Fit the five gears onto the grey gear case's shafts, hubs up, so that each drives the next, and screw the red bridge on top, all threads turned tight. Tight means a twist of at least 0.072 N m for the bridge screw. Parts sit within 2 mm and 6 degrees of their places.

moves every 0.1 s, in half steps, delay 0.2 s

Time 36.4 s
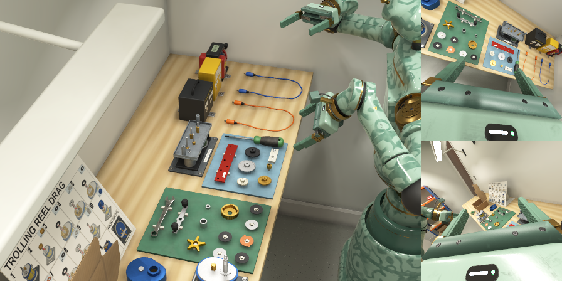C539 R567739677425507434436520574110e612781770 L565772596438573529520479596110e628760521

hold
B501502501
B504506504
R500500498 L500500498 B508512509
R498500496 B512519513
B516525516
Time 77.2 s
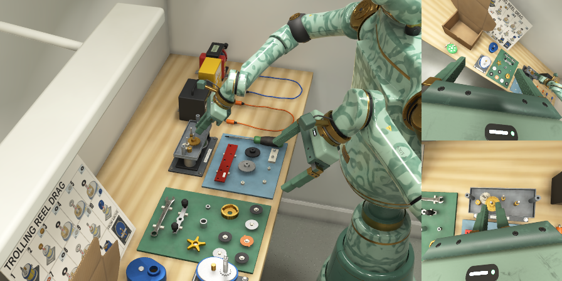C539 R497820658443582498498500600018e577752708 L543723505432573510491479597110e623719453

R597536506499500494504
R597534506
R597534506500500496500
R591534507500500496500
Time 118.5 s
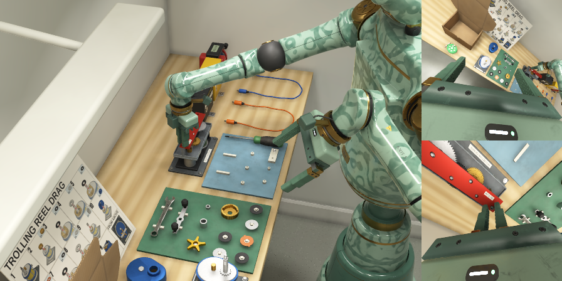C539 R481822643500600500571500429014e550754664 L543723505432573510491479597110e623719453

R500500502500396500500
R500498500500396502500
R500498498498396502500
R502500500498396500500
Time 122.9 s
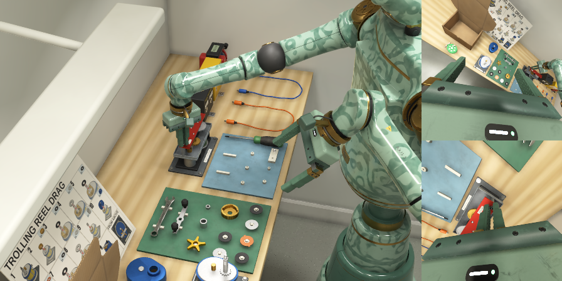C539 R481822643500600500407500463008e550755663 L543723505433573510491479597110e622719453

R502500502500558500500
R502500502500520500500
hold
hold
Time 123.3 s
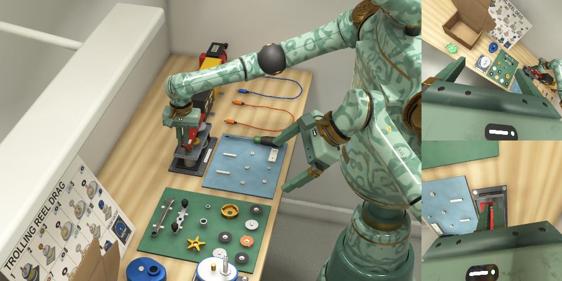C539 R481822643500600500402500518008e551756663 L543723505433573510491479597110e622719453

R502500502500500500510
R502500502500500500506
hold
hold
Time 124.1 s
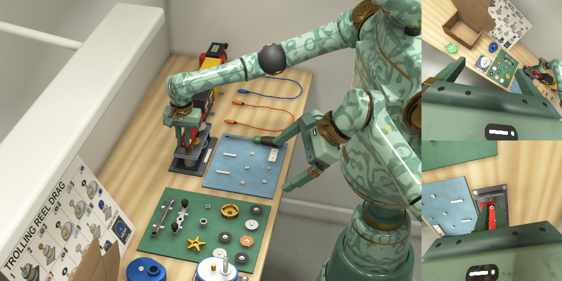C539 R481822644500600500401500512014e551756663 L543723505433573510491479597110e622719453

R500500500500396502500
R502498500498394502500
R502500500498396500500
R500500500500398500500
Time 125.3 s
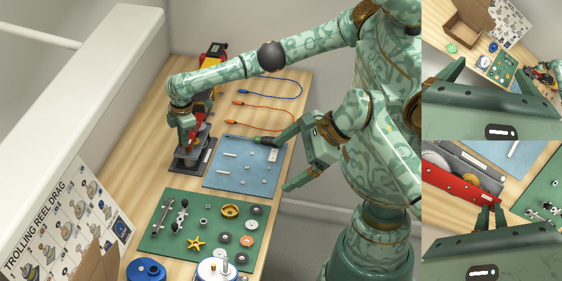C539 R481822643500600500564500423014e550754664 L543723505433573510491479597110e623719453

R500500500500398502500
R500500500500396500500
R502500500500396500500
R500498500498396502500
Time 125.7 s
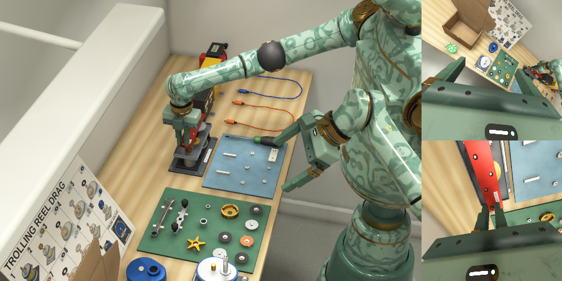C539 R481822644500600500600500492014e550754664 L543723505432573510491479597110e623719453

R500500502498396502500
R502500500500396502500e497494506
R502498498500396502500
R500498500500396502500
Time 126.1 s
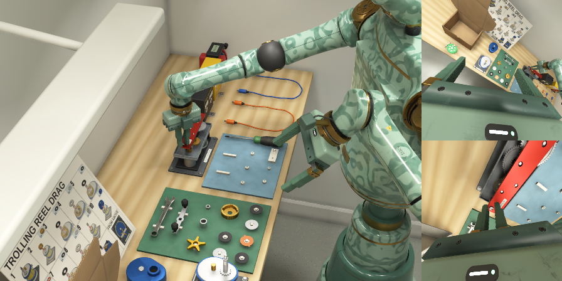C539 R481822644500600500575500566014e550753664 L543723505432573510491479597110e623719453

R500500502500396500500
R500500502498396500500
R500498500498404502500
R500498500500440502500
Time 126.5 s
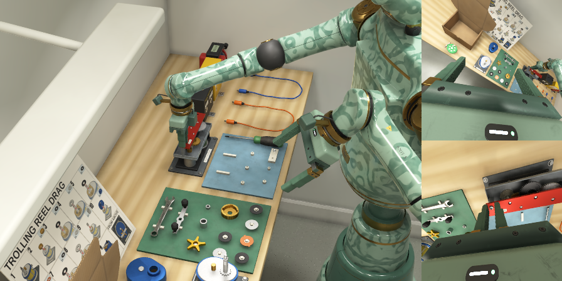C539 R481822644501600500504500600014e549753664 L543723505433573510491479597110e622719453

R502500500500480500500
hold
R500500500500500500486
hold
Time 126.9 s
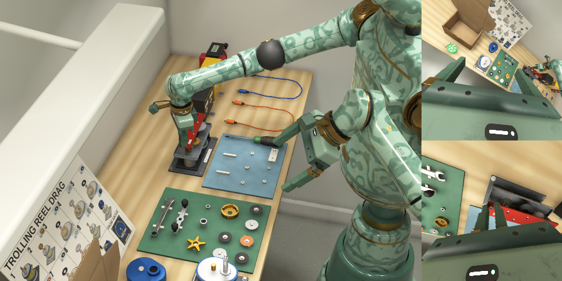C539 R482822643500600500468500595014e549753664 L543723505432573510491479597110e622719453

R500498502
hold
R500498502500508500500
R500498502500546500500
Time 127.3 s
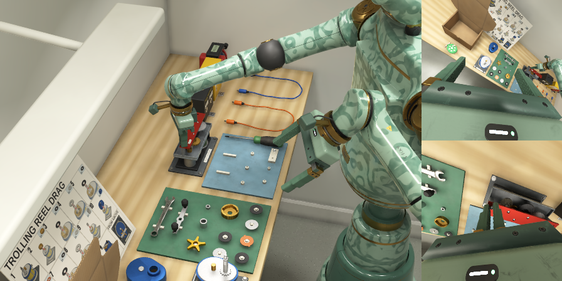C539 R481822643500600500468500595008e549753664 L543723505433573510491479597110e622719453

R500498502500584500500
R500498502502600498500
R500498502502604498500
R500498502502604500500
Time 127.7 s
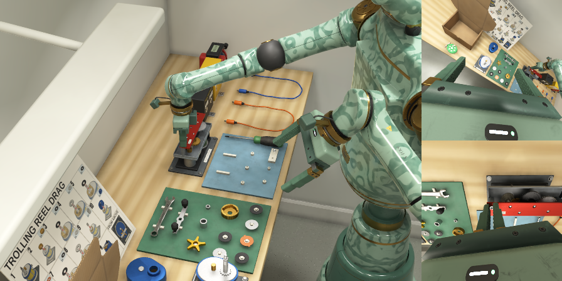C539 R482822643500600499511501599008e550753665 L543723505433573510491479597110e623719453

R500498502502604500500
R500498502500604498500e498496504
R500498504500604498500
R500498504502604498500
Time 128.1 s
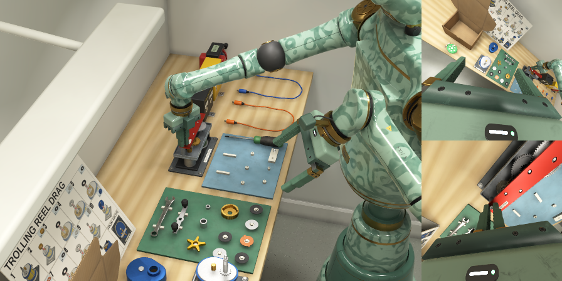C539 R481822643500600499585500552008e550753664 L543723505433573510491479597110e622719453

R500498504502606498500
R500498504502604498500
R502498504502604498500
R502498504502602498500
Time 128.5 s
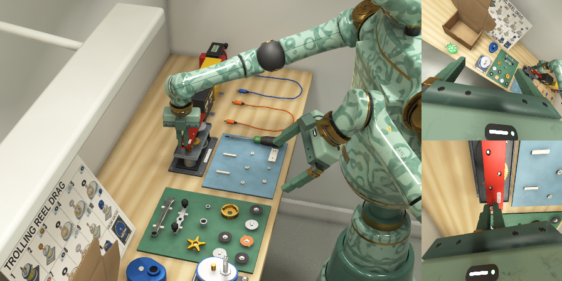C539 R481822643500600499599500485008e550754664 L543723505433573510491479597110e622719453

R502498504502604498500
R502498504502604498500
R502498504500604498500
R502498504500604498500
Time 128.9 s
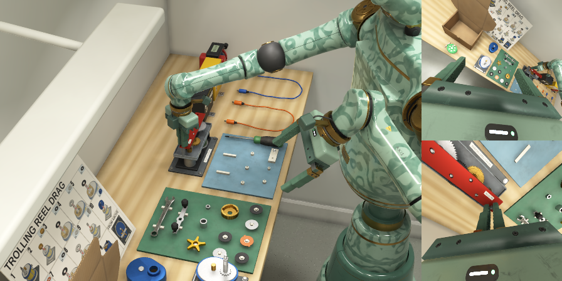C539 R481822643500600500549500413008e550754664 L543723505433573510491479597110e622719453

R502498504502604498500e500494502
R502498504502604498500
R502498502502604498500
R502498502500604498500
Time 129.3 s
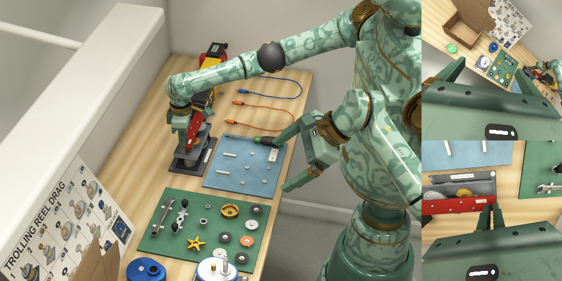C539 R481822643500600500472500404008e550754664 L543723505433573510491479597110e622719453

R502500502500604498500
R502500502502604498500
R502500502502606500500
R502500502500606500500
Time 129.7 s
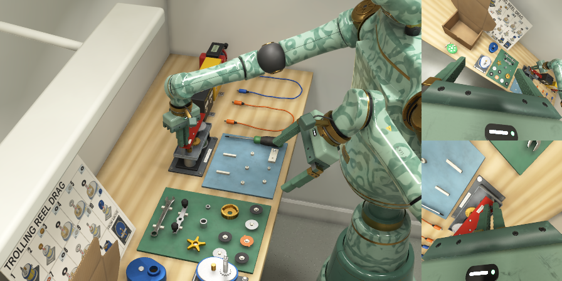C539 R481822643500600500412500453008e550755662 L543723505433573510491479597110e622719453

R502500502500598498500
R502500502500560498500
hold
R502500502500502500500
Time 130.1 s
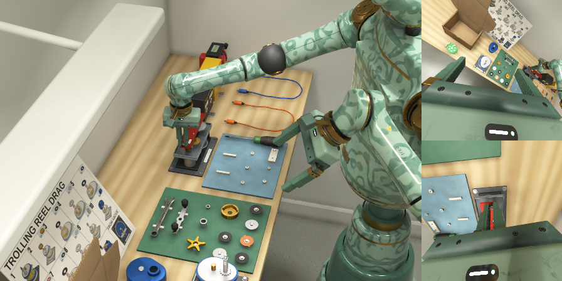C539 R481822643500600500401500517008e551756662 L543723505433573510491479597110e622719453

hold
hold
R502500502500500500510
R502500502500500500506
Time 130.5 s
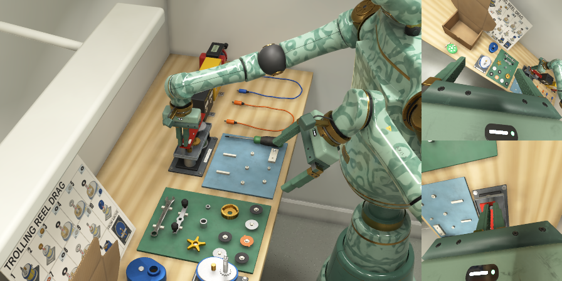C539 R481822643500600500402500518008e551756662 L543723505433573510491479597110e622719453

hold
hold
R500500500500492500500
R500500500500456500500
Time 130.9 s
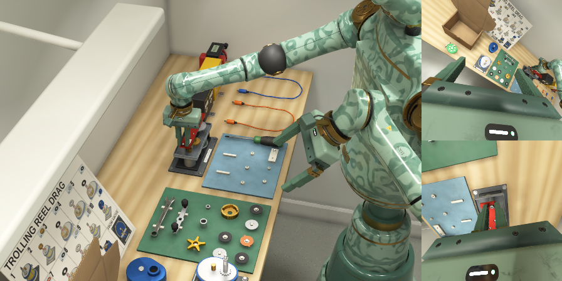C539 R482822644500600500402500519014e551756663 L543723505432573510491479597110e622719453

R500500500500416500500
R500500498500398502500
R500500498498396502500
R500498500500396500500e497492506
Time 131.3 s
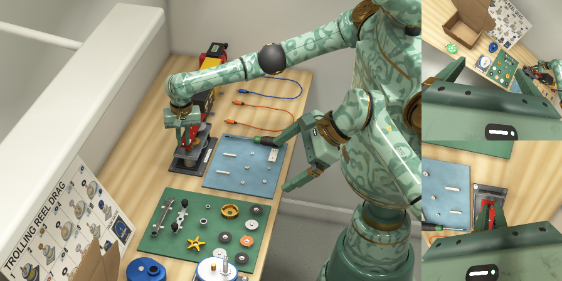C539 R481822644500600500403500475014e551755662 L543723505432573510491479597110e622719453

R500500502500396500500
R500500500498396500500
R500498500498396502500
R500500500500396502500
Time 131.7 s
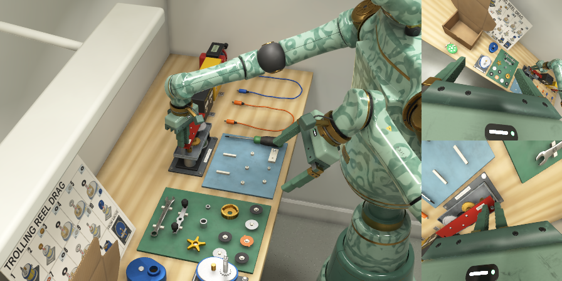C539 R481822644500600500460500409014e550755664 L543723505433573510491479597110e622719453

R502500500500396502500
R502498500500396500500
R500500500500396500500
R500500500498396502500
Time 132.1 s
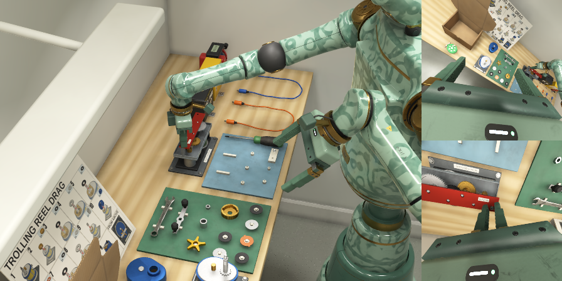C539 R482822644499600500528500404014e550755664 L543723505432573510491479597110e622719453

R500498500498396502500
R500500500500398500500
R500500500500396502500
R500498500500394502500e498492504
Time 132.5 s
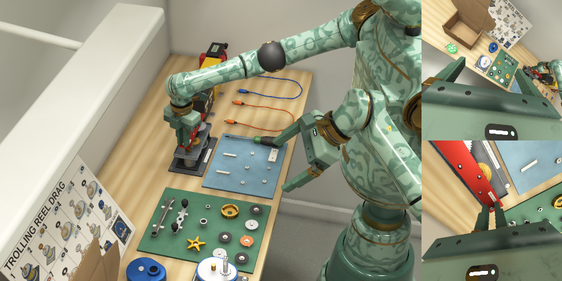C539 R481822644500600500592500462014e550754664 L543723505432573510491479597110e622719453

R500500500500398502500
R500500500498396500500
R502500500500396500500
R500498500500396502500
